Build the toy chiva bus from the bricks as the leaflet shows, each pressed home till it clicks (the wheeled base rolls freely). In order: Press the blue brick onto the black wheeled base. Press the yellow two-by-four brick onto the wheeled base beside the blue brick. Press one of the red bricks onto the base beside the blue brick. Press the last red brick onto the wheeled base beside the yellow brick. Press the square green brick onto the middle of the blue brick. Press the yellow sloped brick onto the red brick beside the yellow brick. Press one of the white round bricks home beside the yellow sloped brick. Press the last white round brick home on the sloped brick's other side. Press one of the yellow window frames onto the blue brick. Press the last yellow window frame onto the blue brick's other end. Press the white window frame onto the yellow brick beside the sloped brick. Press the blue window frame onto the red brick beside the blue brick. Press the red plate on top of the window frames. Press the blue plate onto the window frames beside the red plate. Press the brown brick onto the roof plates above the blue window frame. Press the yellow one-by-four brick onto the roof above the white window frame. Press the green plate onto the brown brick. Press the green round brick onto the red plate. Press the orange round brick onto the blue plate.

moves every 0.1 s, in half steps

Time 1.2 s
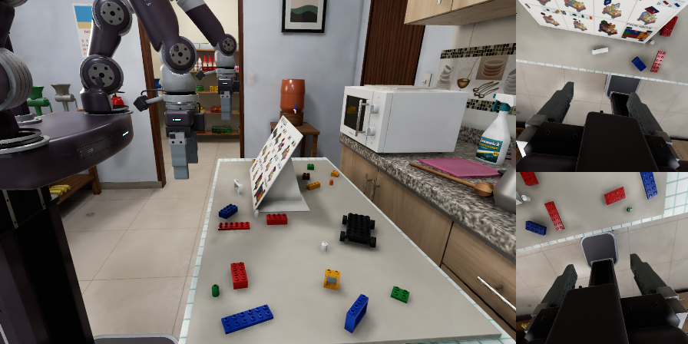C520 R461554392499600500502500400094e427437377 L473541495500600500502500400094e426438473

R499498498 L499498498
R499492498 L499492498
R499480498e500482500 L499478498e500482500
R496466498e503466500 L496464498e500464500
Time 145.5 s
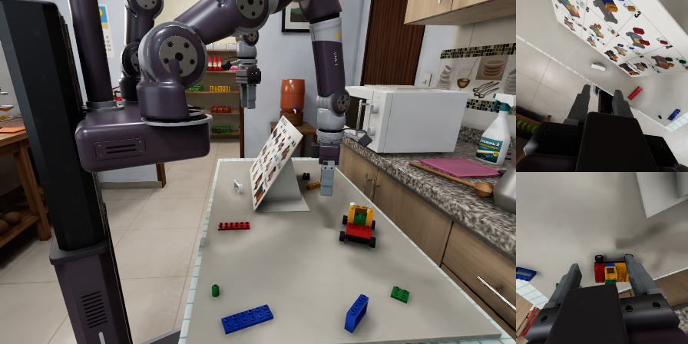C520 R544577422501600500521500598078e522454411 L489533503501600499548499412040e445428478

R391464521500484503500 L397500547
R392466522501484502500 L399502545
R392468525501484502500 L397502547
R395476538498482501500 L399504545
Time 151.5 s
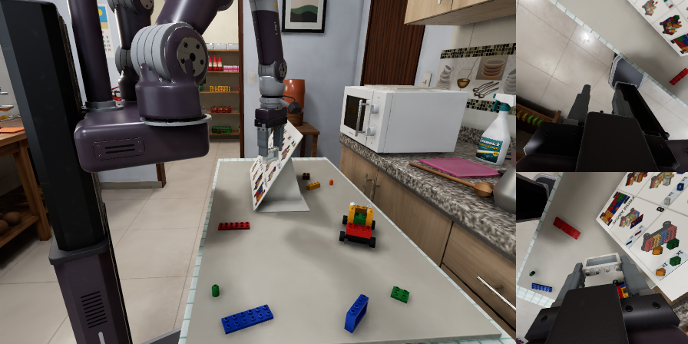C520 R512560445500600501567500575063e494438423 L439536525500600499548499412040e424424484

R596504449497552500500
R603512453499560498500
R604518455500560497500
R602520456500558497500
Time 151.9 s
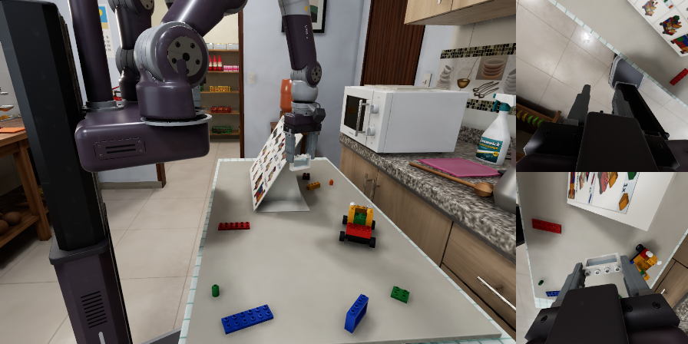C520 R533563436499600500591500541063e507442417 L439536525500600500548500412040e424424484

R602526462499556498500
R603532466499556498500
R601540470500554497500 L499498498
R600544472500554497500
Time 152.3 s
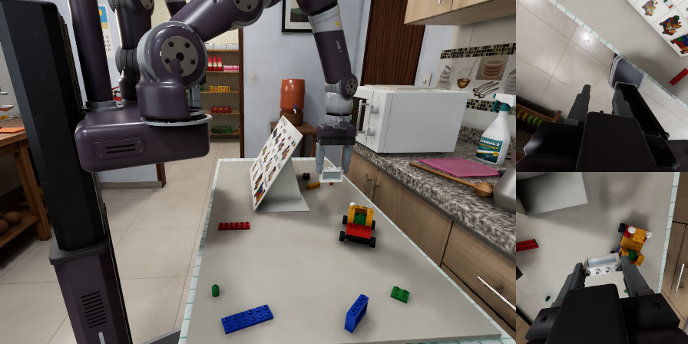C520 R555571430499600500600501501063e520453412 L439536525500600500548500412040e424424484

R597548477500554497500
R592550481500552497500
R576544484500542497500
R557532490500530497500
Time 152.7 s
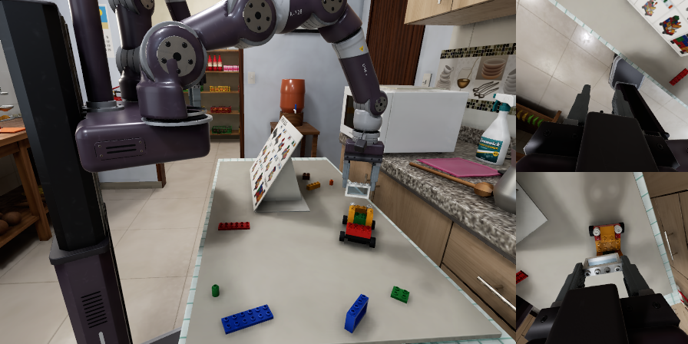C520 R573580427499600500595501468063e530468409 L439536525500600500548500412040e424424484

R530518495500518497500
hold
hold
hold
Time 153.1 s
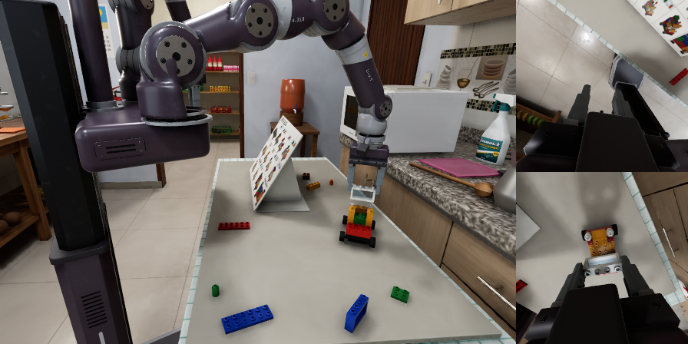C520 R575582426500600500593500463063e532472409 L439536525500600500548500412040e424424484

R501512502
R504526505
R503534503
R500534500
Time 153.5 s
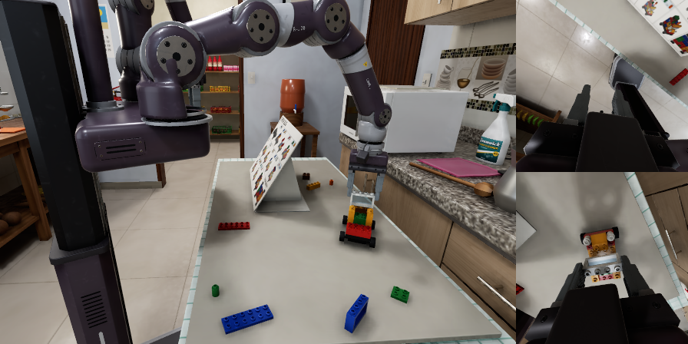C520 R576588427500600500593500463063e533477409 L439536525500600500548500412040e424424484

R500532500
R499528498
R500518500
R500510500
